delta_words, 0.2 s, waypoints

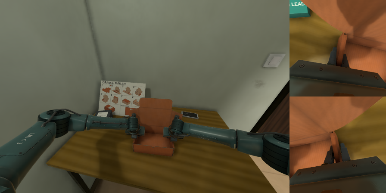R 169 538 424, 6 89 44, 99 -1 -12, 20. L -51 549 449, 5 90 44, 99 0 -12, 9. Base. Head 11 29. Camera 572, 0 49 87, 100 0 0

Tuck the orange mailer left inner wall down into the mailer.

R left 1 down 1 away 8 tipaway 0 L left 2 down 3 away 6 tipaway 1 ccw 1 close 1 B500500500
